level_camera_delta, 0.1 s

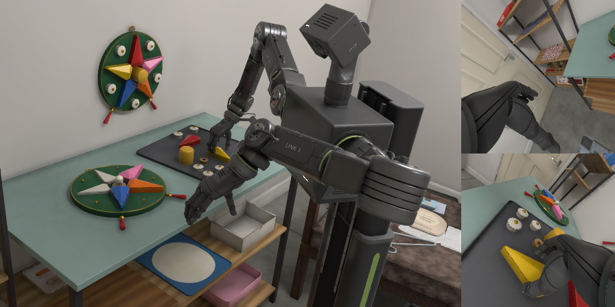R 41 795 1647, 0 100 -1, -77 0 -64, 52, tips 13 6 104, 20 71 105, 5 71 105, -9 33 56, -18 32 50. L 18 573 870, 0 100 0, 95 0 30, 81, tips 13 10 103, 18 -89 104, 3 -90 105, -11 -90 102, -24 -88 86. Base. Camera 831, 5 44 90, 99 -10 0

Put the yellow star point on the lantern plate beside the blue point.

R501515501500500500491t500505500i500495500m500495500r500500500l500500500 L500500500500500500500 B500500500
